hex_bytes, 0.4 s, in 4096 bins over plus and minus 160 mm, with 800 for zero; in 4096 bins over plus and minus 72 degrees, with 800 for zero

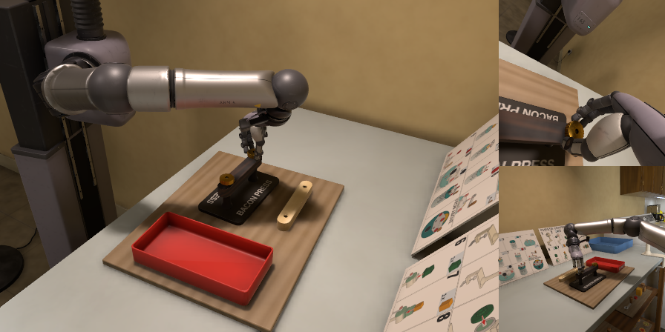R 21 467 777, 0 100 0, -45 0 89, 23, tips 14 21 105, 21 56 105, 5 58 106, -9 36 47. Base. Camera 559, 1 54 84, 100 -3 0

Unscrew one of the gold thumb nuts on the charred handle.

7FD80080380A801CCB8F67F97A08038038648028008488038007FF81C800800800
